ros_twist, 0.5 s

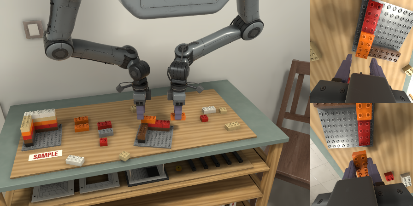R 142 -89 107, 0 0 -100, 97 -26 0, 31. L 214 57 95, 0 0 -100, -95 32 0, 47. Base. Camera -861 287 787, 83 -23 -50, -27 -96 -1

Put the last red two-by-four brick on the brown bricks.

right_twist: {linear: {x: 0.064, y: 0.093, z: 0.001}, angular: {x: 0.00, y: 0.01, z: -0.24}}
right_gripper: {position: 0.000}
left_twist: {linear: {x: 0.105, y: 0.262, z: -0.025}, angular: {x: -0.01, y: 0.00, z: 0.52}}
left_gripper: {position: 0.047}
cmd_vel: {linear: {x: 0.000, y: 0.000}, angular: {z: 0.000}}
